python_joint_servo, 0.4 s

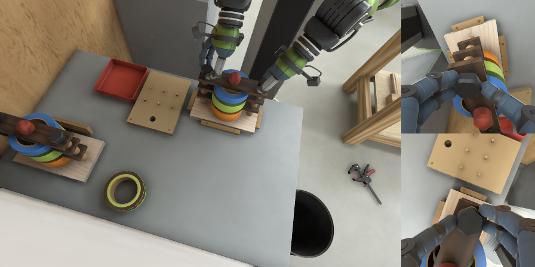R joints -31 -12 114 -3 -60 159, 429 -65 1013, 18 -22 -96, -69 -72 3, 28, tips 0 -22 145, 12 22 147, -12 23 147. L joints -15 -22 122 5 -59 -163, 371 94 1014, -4 -27 -96, 100 -5 -3, 27, tips 0 23 145, 12 -21 146, -12 -21 146. Torso joints 832. Base. Camera 820 149 1521, -38 -20 -91, -58 82 6
right.servo_j([-0.537, -0.216, 1.983, -0.049, -1.052, 2.770])
right.gripper.move(0.028)
right.move_thumb(0.000, -0.022, 0.145)
right.move_index(0.012, 0.022, 0.147)
right.move_middle(-0.012, 0.023, 0.147)
left.servo_j([-0.264, -0.387, 2.122, 0.084, -1.027, -2.836])
left.gripper.move(0.027)
left.move_thumb(0.000, 0.023, 0.145)
left.move_index(0.012, -0.021, 0.146)
left.move_middle(-0.012, -0.021, 0.146)
torso.move(0.832)
base.move(0.000, 0.000, 0.000)

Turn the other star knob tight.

right.servo_j([-0.331, -0.224, 1.990, 0.527, -1.285, 1.852])
right.gripper.move(0.036)
right.move_thumb(0.000, -0.026, 0.145)
right.move_index(0.012, 0.026, 0.147)
right.move_middle(-0.012, 0.028, 0.147)
left.servo_j([-0.516, -0.404, 2.137, -0.527, -1.249, -1.853])
left.gripper.move(0.035)
left.move_thumb(0.000, 0.026, 0.145)
left.move_index(0.012, -0.025, 0.146)
left.move_middle(-0.012, -0.024, 0.146)
